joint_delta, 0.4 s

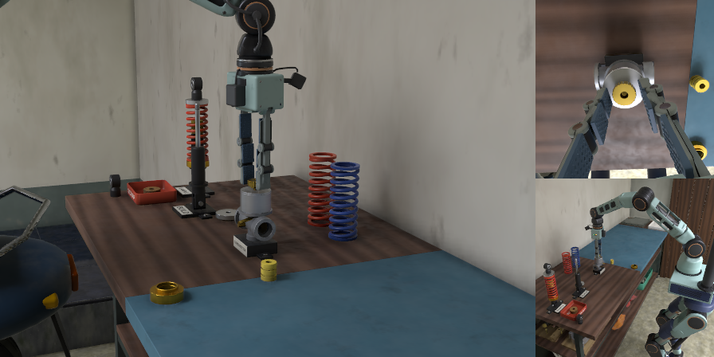R joints -19 47 -32 76 26 63 150, 625 -2 143, 1 0 -100, 23 -97 0, 38. Torso joints 351. Base. Camera 173 -1177 441, 37 90 -24, 93 -37 1

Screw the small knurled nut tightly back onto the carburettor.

R562479604494415489073501
